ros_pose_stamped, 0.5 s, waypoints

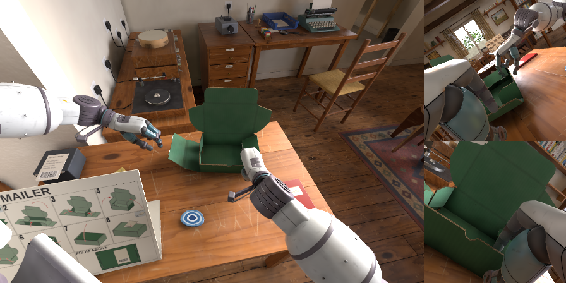R 603 123 831, 35 20 -91, 79 46 41, 20, tips 21 30 153, 22 86 155, 8 54 92. L 491 459 884, 20 -41 -89, -39 80 -45, 15, tips 21 -33 153, 23 -82 155, 8 -55 93. Base. Head 29 49. Camera 186 37 1437, 58 32 -75, 48 -88 0
right_pose: {position: {x: 0.6033, y: 0.1234, z: 0.8309}, orientation: {x: 0.490, y: 0.847, z: 0.180, w: 0.104}}
right_gripper: {position: 0.0200}
right_thumb: {thumb_x: 0.0207, thumb_y: 0.0296, thumb_z: 0.1533}
right_index: {index_x: 0.0224, index_y: 0.0861, index_z: 0.1546}
right_middle: {middle_x: 0.0081, middle_y: 0.0539, middle_z: 0.0924}
left_pose: {position: {x: 0.4909, y: 0.4592, z: 0.8844}, orientation: {x: -0.220, y: 0.947, z: -0.227, w: 0.053}}
left_gripper: {position: 0.0148}
left_thumb: {thumb_x: 0.0214, thumb_y: -0.0333, thumb_z: 0.1530}
left_index: {index_x: 0.0229, index_y: -0.0825, index_z: 0.1545}
left_middle: {middle_x: 0.0084, middle_y: -0.0546, middle_z: 0.0929}
base: {forward: 0.0000, left: 0.0000, turn_left: 0.000}
head: {pan: 0.498, tilt: 0.846}

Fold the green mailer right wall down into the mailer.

right_pose: {position: {x: 0.6034, y: 0.1232, z: 0.8304}, orientation: {x: 0.490, y: 0.847, z: 0.179, w: 0.103}}
right_gripper: {position: 0.0198}
right_thumb: {thumb_x: 0.0209, thumb_y: 0.0295, thumb_z: 0.1533}
right_index: {index_x: 0.0214, index_y: 0.0854, index_z: 0.1544}
right_middle: {middle_x: 0.0080, middle_y: 0.0540, middle_z: 0.0926}
left_pose: {position: {x: 0.5050, y: 0.4430, z: 0.8960}, orientation: {x: -0.222, y: 0.951, z: -0.208, w: 0.054}}
left_gripper: {position: 0.0151}
left_thumb: {thumb_x: 0.0213, thumb_y: -0.0334, thumb_z: 0.1530}
left_index: {index_x: 0.0225, index_y: -0.0826, index_z: 0.1543}
left_middle: {middle_x: 0.0083, middle_y: -0.0547, middle_z: 0.0931}
base: {forward: -0.0001, left: 0.0000, turn_left: 0.000}
head: {pan: 0.496, tilt: 0.844}
